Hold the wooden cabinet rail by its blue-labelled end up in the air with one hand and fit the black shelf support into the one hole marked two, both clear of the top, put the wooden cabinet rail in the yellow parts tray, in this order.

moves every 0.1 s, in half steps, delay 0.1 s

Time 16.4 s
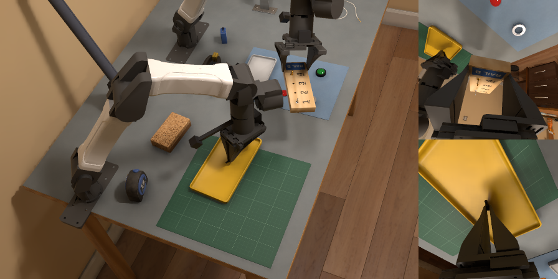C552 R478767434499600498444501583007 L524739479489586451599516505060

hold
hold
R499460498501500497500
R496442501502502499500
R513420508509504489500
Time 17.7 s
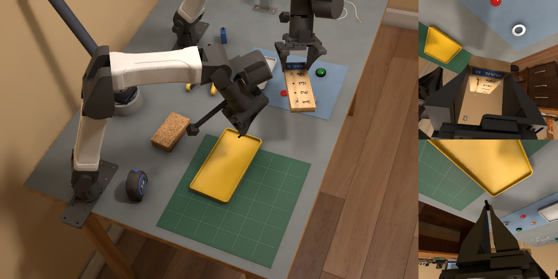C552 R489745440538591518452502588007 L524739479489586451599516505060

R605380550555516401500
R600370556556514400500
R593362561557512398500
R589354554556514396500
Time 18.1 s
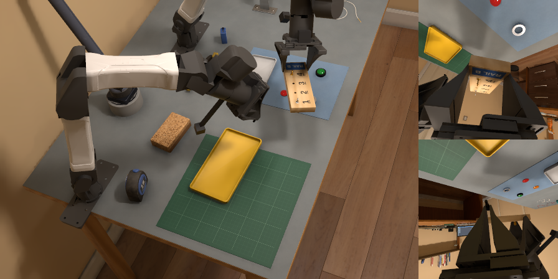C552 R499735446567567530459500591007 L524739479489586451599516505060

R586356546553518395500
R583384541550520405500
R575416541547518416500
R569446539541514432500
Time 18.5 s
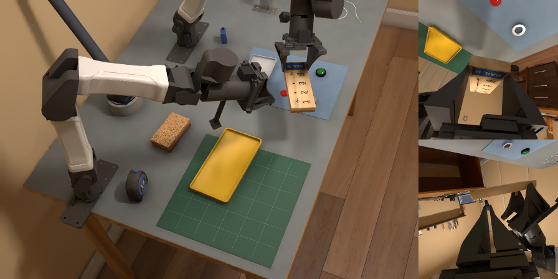C552 R508725451588533534465496594007 L524739479489586451599516505060

R564470535536512445500
R566482531527508458500
R561486527520506468500
R553486522
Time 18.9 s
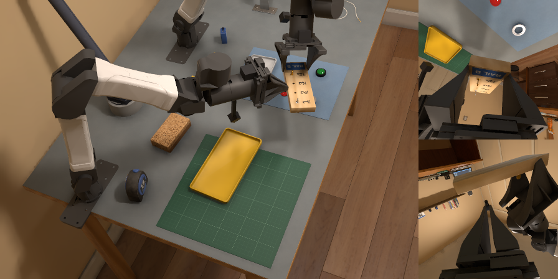C552 R516722456594508534467491594007 L524739479489586451599516505060

R544482519
R539478515
R531476511
R523480509
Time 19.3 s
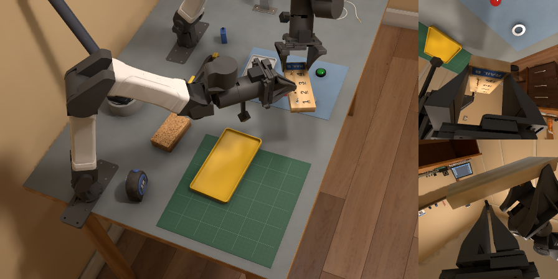C552 R521723458594502533467490594007 L524739479489586451599516505060

hold
R513490506504502495500
hold
R511492505502502496500
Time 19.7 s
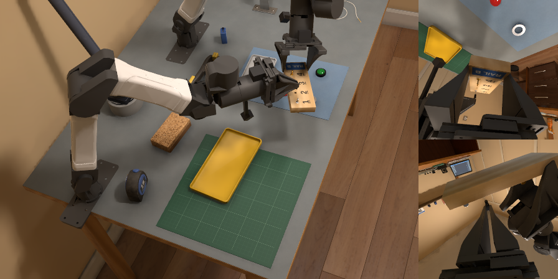C552 R522722458595500533467490594007 L524739479489586451599516505060

R507506503498502494500
R502522503493502490500
R499532503492502491500
R497544502491502494500
R494552502
R496546501494502502500
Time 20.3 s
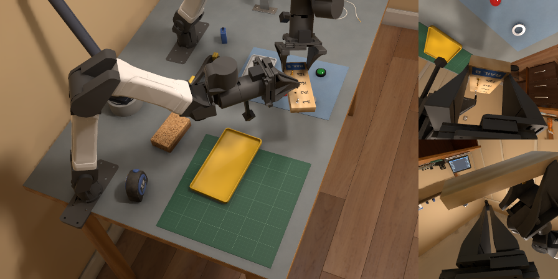C552 R522723458594497533467492594007 L524739479489586451599516505060

R497534499
R500524500
hold
hold
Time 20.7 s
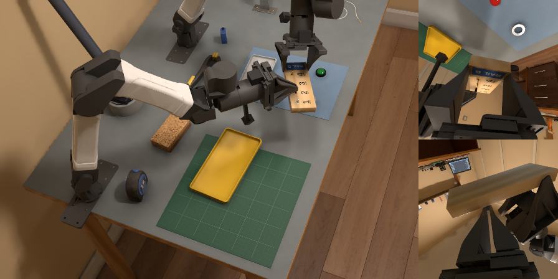C552 R521726459594498533467493594007 L524739479489586451599516505060

hold
R502510499496502501500 L502492492494498502500
R503498498496500498500 L500488493496496501500
R503496498
hold
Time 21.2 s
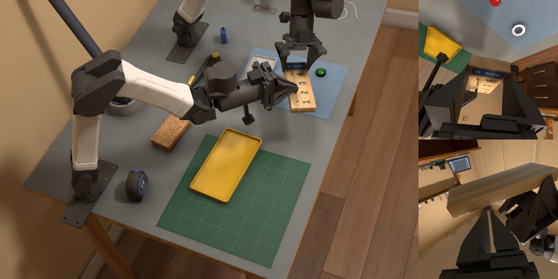C552 R521726458594497533467494594007 L524739479489586451599516505060

L500488493
hold
R503500501497500499500 L502486492
R500520500498500504500 L503478491492500496500
R496544498498500508500 L506470487490502492500
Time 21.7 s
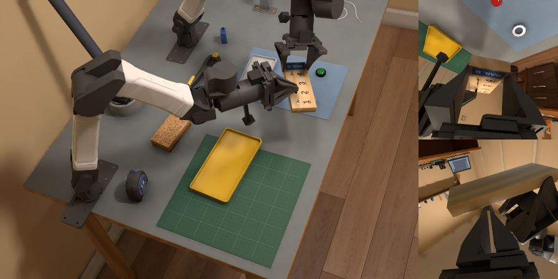C552 R521726458594497533467495594007 L524739478489586451598517506060

R493568497497500517500 L508462483486502490500
R488590496495500522500 L510454479482502488500
R485606496493500529500 L512448475480502487500
R482614495492500532500 L513444472477502487500
R482616495
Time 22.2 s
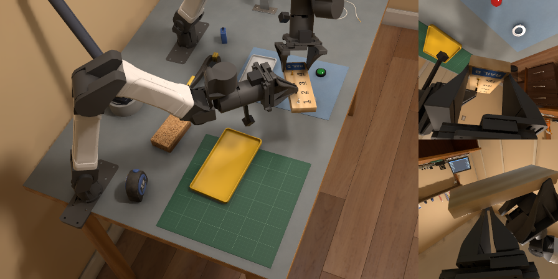C552 R521727458594498533467494594007 L524739478489586451598516506060

L513444472
hold
hold
R492556496495500518500 L507464481485502491500
R499508498499500503513 L503482491492502496500
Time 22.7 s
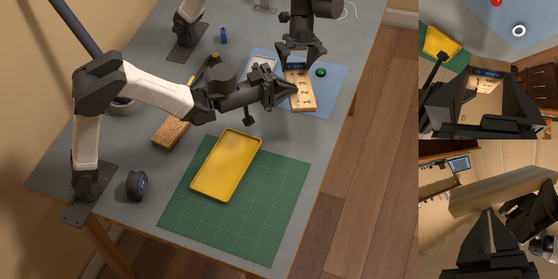C552 R521727458594498533467494594007 L524739478489586451598516506060

R502496499500500500500 L502486492493502497500
R500492500502498499500
R488484496505498497500
R471480493511496498500
R453480490527496504500
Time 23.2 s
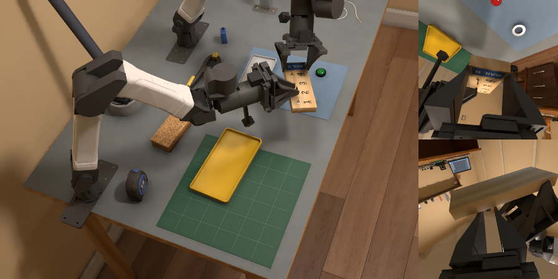C552 R521727458595498533467495594020 L524739478489586451598516506060

R437486489545496513514
R448500491568500527500 L502486492493500497500
R466520496587502541524
R484526498601504548500
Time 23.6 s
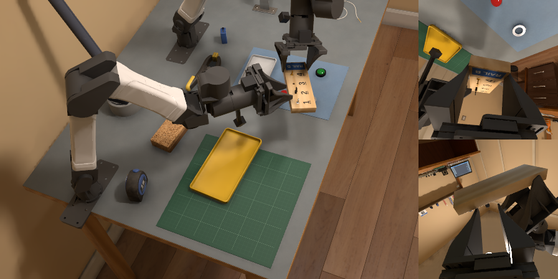C552 R515728457594499533467483593034 L524739478489586451598516506060

R491532497613506555514
R487542499619506560500
R487554494621508566500
R488554496622504565500
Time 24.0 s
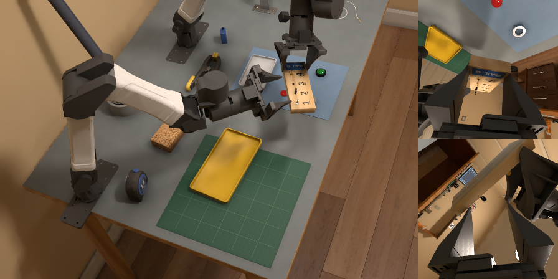C552 R514725456595498532472443578062 L523739479488587451598517506060

R489554502624502564500
R494552513620498565500
R502538525615498561500
R515528526599500552500
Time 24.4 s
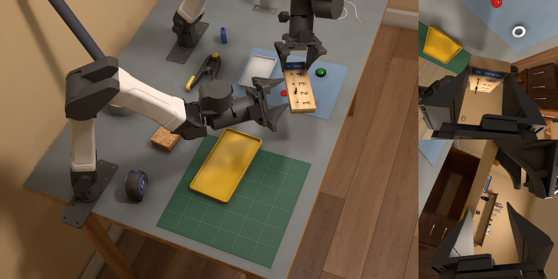C552 R514727455595503530490410542062 L524739479489587451598517506060

R528528525581500542500
R539528520560502532500
R549520516
R545514513525500512500
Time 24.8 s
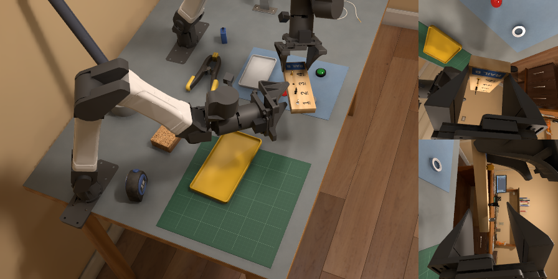C552 R516731458594509532508400505062 L524739479489587451598516506060

R538510513
R530508513
R523510513
R518512512
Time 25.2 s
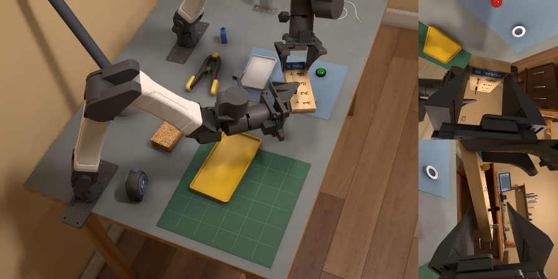C552 R521731459594509532511401496062 L524739479489587451598516506060

hold
hold
hold
R498520508503496505486
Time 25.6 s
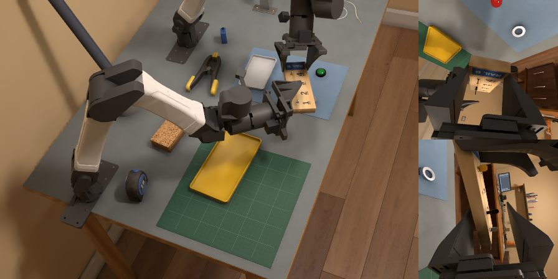C552 R522731459594509532511401495062 L524739479489587451598516506060

R493524507507496503500
R491526508
R490530507
hold
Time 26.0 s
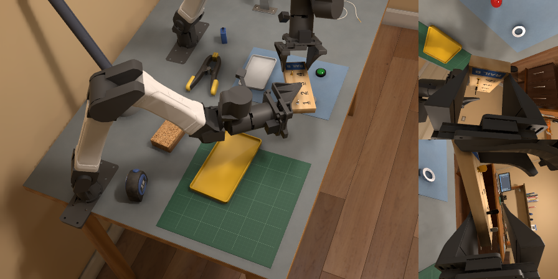C552 R522731459594508532511401494048 L524739479489587451598516506060

hold
R493524507502496503500
R494520506502496503491
hold
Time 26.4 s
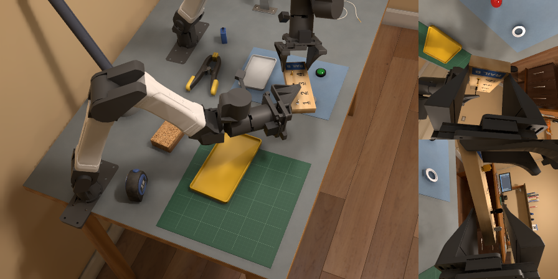C552 R522732459594508533511401493048 L524739479489587451598516506060

hold
R494524506
R494524506501496504483
R494526506
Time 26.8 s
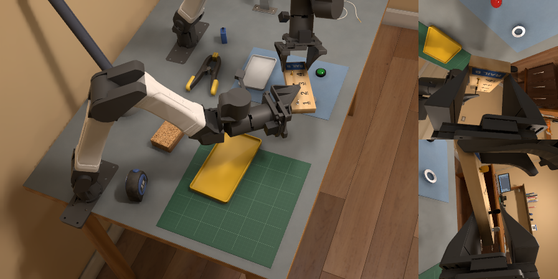C552 R522732459594508533511401493032 L524739479489587451598517506060

R494522506
hold
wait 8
R494522506501496504522
hold
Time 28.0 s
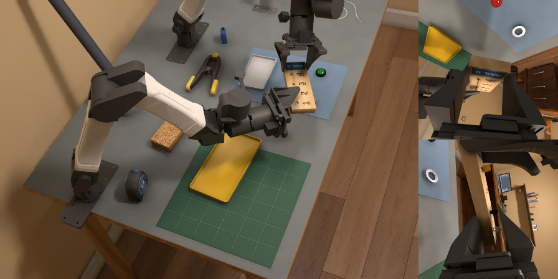C552 R522732459594508533511401493035 L524739479489587451598517506060

hold
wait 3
R476498497501498497500 L503486491493500497500
R457476483500498493500 L502488492
R435470464500502493500
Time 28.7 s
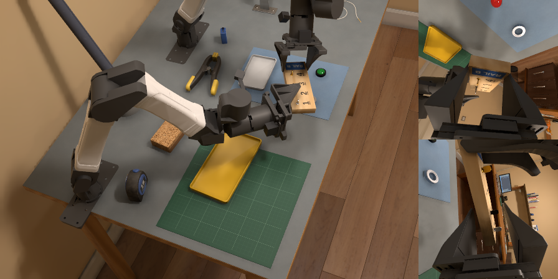C552 R521733459594508533511401493052 L524739479489587451598517506060

R424460440499506491500
R433450403499514491500 L508486490
R454454369499524491500 L507486486493502493500
R471472347499530496500 L496488476491508489500
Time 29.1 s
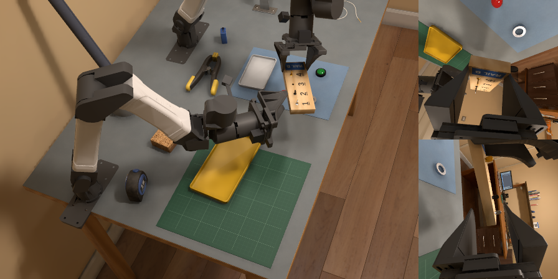C552 R513732452595509530512401492052 L523739479488587451598517506060

R483486336500534500500 L483490463490514485500
R491476331502538499500 L469498449489520483500
R499460328501540494500 L446504433488528482500
R498454326503540493500 L422508415487536480500
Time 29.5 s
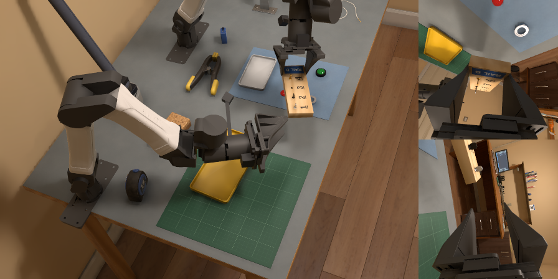C552 R512730429599509514510401491052 L521741476487586451599516503060

R495462326502540496500 L407514403486542478500
R494488324504540502500 L396536396488544482500
R498510326504540507500 L389556394492546484500
R499510332504538507500 L387564390493546486500
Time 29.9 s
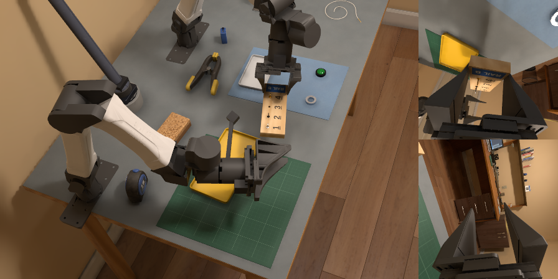C552 R511727405600508496507401489052 L507747465482586453598512485060

R501504341505534504500 L388562392491546487500
R502504362505530504500 L398562397491542487500
R503508388505524504500 L409566409492538488500
R503510421 L428570430496530491500
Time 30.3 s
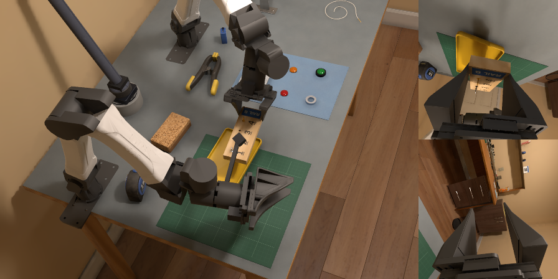C552 R510726385598507480505401488052 L491753452476586455593508464060

L444564448497524492500
L462552460496518493500
L475542466496514493500
L485534474497510495500
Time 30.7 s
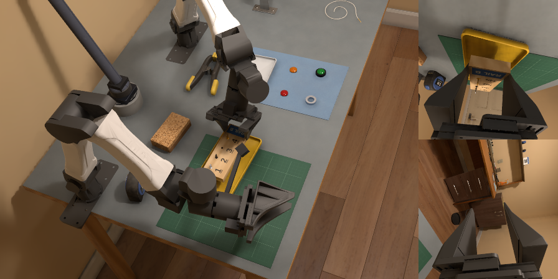C552 R510726378597508476505401487052 L482760446473587458589506454060

L488530479
L492526484
hold
L494518492499504498500
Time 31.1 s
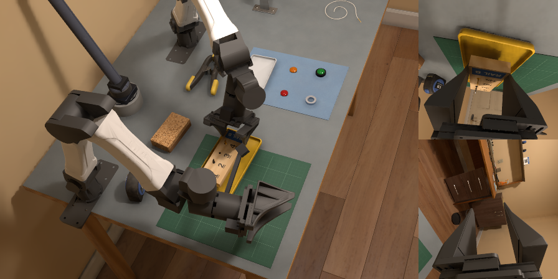C552 R510726378597508476505401487052 L480763444473587458588505452060

hold
L498518494
L506524491495498503500
L512530490492494506500
L514538488
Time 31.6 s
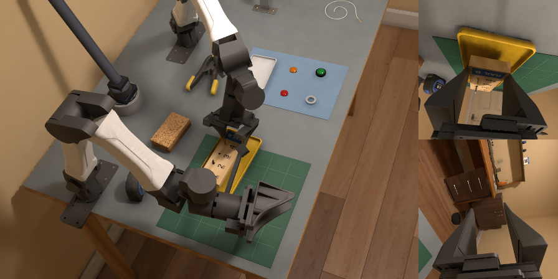C552 R510726378597508476505401487052 L480763443473587458588504452060

L509540489492494506500
L508536490
L505534489
L500530493
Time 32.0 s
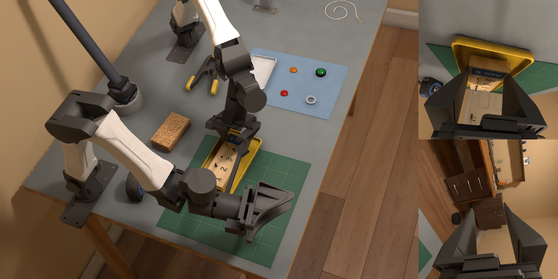C552 R510726378597508476505401487052 L482767444474586456589504454060

L497526492
L498522494
hold
hold
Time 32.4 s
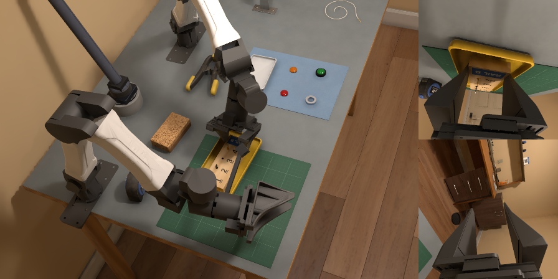C552 R510726378597508476505401487052 L482768443474585455589503454060

L501496497497502502511
L502474499496504501500
L502458506497504499500
L502442513
L505418523498504501500
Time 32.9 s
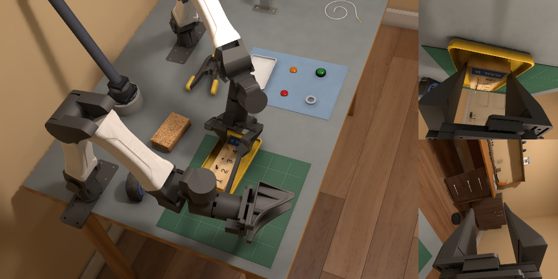C552 R510726378597508476505401487052 L482768443473585455589503454071

L512392526496504501505
L524372532492504498500
L532364541489502498500
L533376543489500498500
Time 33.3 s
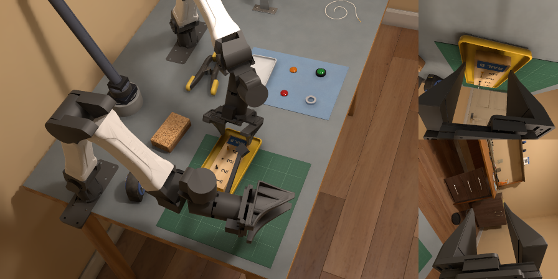C552 R510726378597508476505401487052 L483761446473586457588504453075

L528394542491500497500
L518424531
L509448521
L501464512
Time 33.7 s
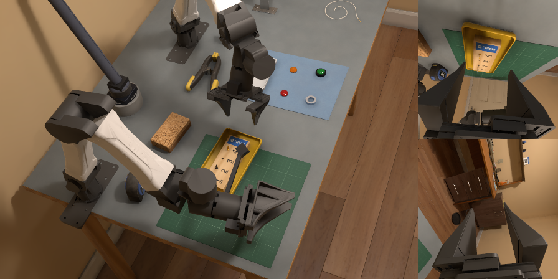C552 R510726378597508476505401487052 L487748451475585453589501454075

hold
hold
L502472499493502500500
hold
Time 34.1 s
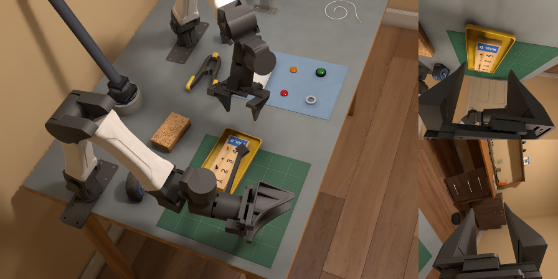C552 R510726378597508476505401487052 L487747453474585454589502454075

hold
hold
hold
hold
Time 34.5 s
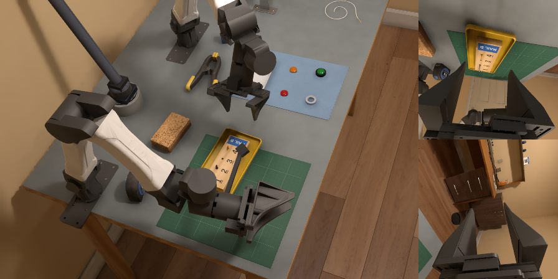C552 R510726378597508476505401487052 L487747453474585454589502453075

hold
hold
hold
hold
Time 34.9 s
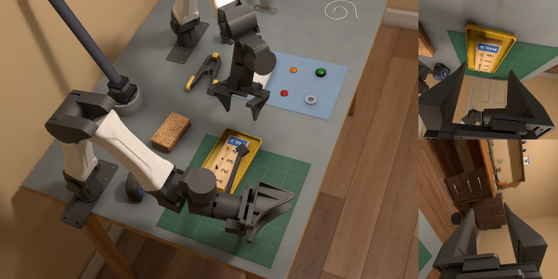C552 R510726378597508476505401487052 L487747453474585454588502453075

done
